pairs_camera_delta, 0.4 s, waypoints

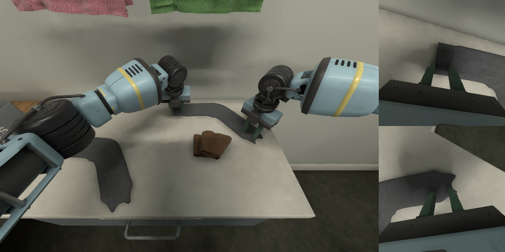R 232 21 539, 0 67 74, 60 59 -54, 32. L -54 -77 622, -1 43 90, 100 -2 2, 33. Base. Head 0 48. Camera 1221, 0 -67 -74

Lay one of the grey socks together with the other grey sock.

R: position x=+0 y=+2 z=+4 rotation rx=+0.0 ry=-0.2 rz=+0.0 | L: position x=+3 y=-2 z=+10 rotation rx=+0.4 ry=+0.3 rz=-0.2 | base forward=+0 left=+0 turn_left=+0.0
